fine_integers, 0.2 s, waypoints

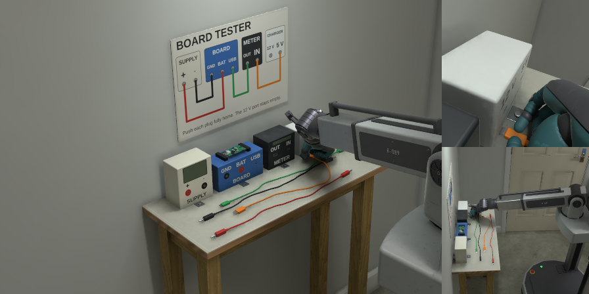R 731 -278 0, 44 4 -90, -5 -100 -7, 0, tips 18 37 104, 19 58 103, 7 33 76, -8 29 69, -16 31 61. Base. Camera -550 1185 1041, 67 -58 -46, -67 -74 -4
73059,-27837,-44,-30080,924,-6880,0,1764,3680,10369,1896,5803,10339,723,3290,7626,-755,2933,6860,-1645,3060,6094,0,0,0

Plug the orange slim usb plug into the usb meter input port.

73161,-27740,-383,-29992,955,-7066,0,1825,3924,10220,1924,5513,10250,716,3280,7608,-789,2939,6693,-1584,3092,6207,17,-24,2
